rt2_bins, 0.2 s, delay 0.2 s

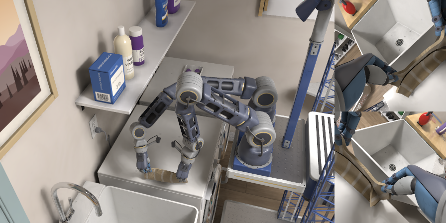R 673 217 110, -20 -27 -94, -12 96 -25, 0, tips 13 33 106, 20 42 106, 3 39 106, -10 39 102. L 520 219 110, 18 -30 -94, -4 -96 29, 0, tips 11 -33 105, 16 -42 105, 2 -39 105, -11 -39 102. Camera 259 1223 1377, 23 -73 -64, -96 -29 -1

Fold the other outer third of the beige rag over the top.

0 133 135 155 134 128 128 255 128 128 128 128 128 128 128 128 128 128 128 128 133 135 155 134 128 128 255 128 128 128 128 128 128 128 128 128 128 128 128
